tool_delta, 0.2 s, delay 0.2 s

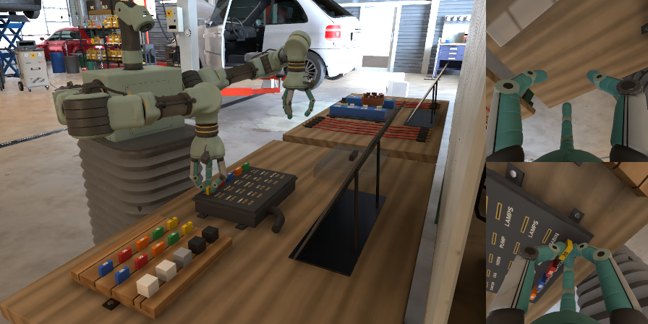R -94 408 917, 0 100 0, -88 0 47, 3, tips 0 -11 144, 4 7 143, -6 7 143. L 187 293 1321, 0 100 0, -49 0 -87, 71, tips 0 43 146, 37 -22 146, -37 -22 146. Base. Camera 1334, 0 34 94, 100 1 0

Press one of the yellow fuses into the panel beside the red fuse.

R500500501499500500497t500504498i495496497m505496497 L501500500500500500501i500500500m500500500 B500500500
